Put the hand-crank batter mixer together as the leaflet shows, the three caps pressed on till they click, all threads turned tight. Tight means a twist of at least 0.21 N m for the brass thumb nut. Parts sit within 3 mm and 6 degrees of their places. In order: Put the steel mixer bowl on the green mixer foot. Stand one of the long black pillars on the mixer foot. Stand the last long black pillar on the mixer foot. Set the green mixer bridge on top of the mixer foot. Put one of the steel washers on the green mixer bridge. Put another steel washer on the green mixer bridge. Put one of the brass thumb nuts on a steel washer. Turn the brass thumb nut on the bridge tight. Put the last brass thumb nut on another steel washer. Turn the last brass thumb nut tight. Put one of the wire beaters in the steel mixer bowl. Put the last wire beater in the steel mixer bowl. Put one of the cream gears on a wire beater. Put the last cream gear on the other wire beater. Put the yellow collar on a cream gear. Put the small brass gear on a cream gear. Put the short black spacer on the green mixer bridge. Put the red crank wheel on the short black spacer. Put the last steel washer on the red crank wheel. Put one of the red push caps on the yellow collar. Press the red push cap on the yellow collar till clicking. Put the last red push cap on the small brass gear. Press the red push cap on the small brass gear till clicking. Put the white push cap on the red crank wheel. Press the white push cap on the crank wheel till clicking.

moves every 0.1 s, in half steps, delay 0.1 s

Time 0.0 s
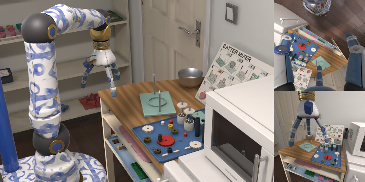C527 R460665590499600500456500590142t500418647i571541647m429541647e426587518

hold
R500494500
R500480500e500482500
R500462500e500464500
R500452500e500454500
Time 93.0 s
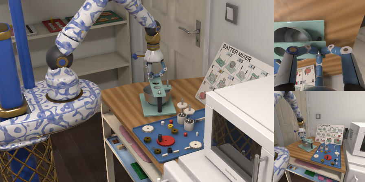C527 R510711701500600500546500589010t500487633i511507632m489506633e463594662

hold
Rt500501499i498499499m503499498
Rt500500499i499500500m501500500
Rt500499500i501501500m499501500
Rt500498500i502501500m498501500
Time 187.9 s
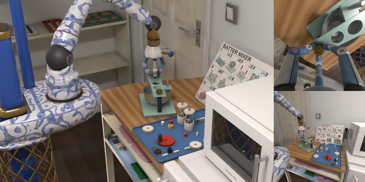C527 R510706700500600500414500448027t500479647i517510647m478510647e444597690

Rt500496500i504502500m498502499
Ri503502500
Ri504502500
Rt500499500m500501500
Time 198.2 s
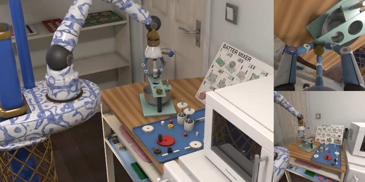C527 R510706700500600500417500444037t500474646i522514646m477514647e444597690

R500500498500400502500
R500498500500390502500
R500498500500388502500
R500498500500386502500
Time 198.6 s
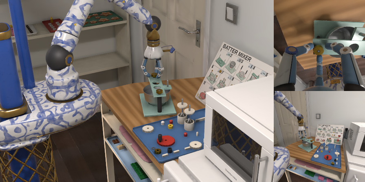C527 R510706700500600500469499405037t500474646i522514646m477514647e447595685

R500500500500386502500
R500500500500388502500
R500500500500388502500
R500500500500388502500
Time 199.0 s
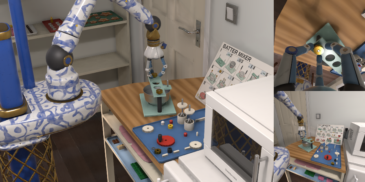C527 R510706700500600499548500413037t500474646i522514646m477514647e450593679

R500500500500388502500
R500500500500388502500
R500500500500388502500
R500500500500388502500
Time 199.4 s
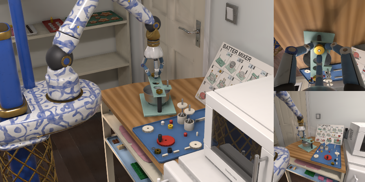C527 R510706700500600499597500475037t500474646i522514646m477514647e454592673

R500500500500388502500
R500500500500388502500
R500500500500388502500
R500498500500386502500
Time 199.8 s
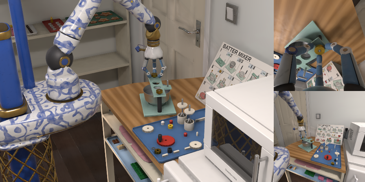C527 R510706700500600499585500553037t500474646i522514646m477514647e457591668

R500500500500386502500
R500500500500388500500
R500500500500388500500
R500500500500388502500
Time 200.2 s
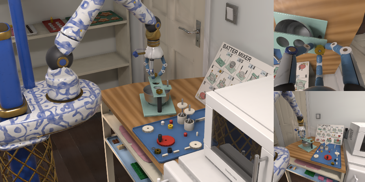C527 R510706700500600500519500598037t500474646i522514646m477514647e461591662

R500500500500388502500
R500500500500388500500
R498500500500388500500
R500500500500388502500
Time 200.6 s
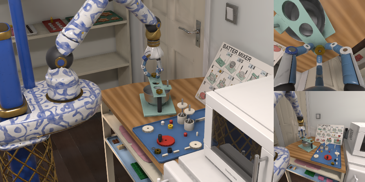C527 R510706700500600500442500581037t500474646i522513646m477514647e464593656

R502500500500388502500
R500498500500388500500
R498500500500390500500
R500500500500410500500
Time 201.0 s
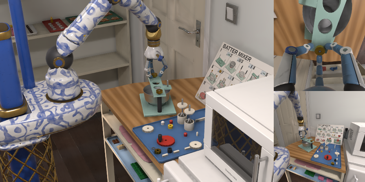C527 R510706700500600500401500514037t500474646i522513646m477514647e468595650

R502500500500434500500
R500500500500464500500
hold
hold
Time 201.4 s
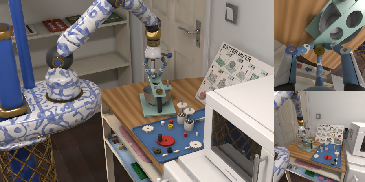C527 R510706700500600500407500464037t500474646i522514646m477514647e471597647

hold
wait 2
Rt500502500i498498500m502499500
Rt500504500i496497500m504498500
Rt500504500m504498500
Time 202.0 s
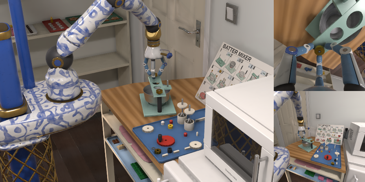C527 R510706700500600500407500464035t500475646i522513646m477513647e471597647

Rt500504500i496498500m504498500
Rt500504500i496498500m504497500
Rt500504500i496498500m502499500
Rt500502500i500500499m500500499
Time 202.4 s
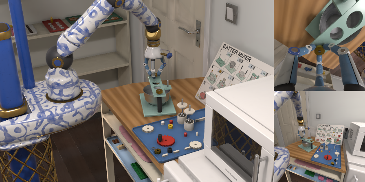C527 R510706700500600500407500464026t500480647i518510647m481511647e471597647

Rt500504498i494496497m507496497
Rt500508496i488493494m513492494
Rt500508496
R498498500500504500500m512494495
R500498498500522500500
R500498498500546500500
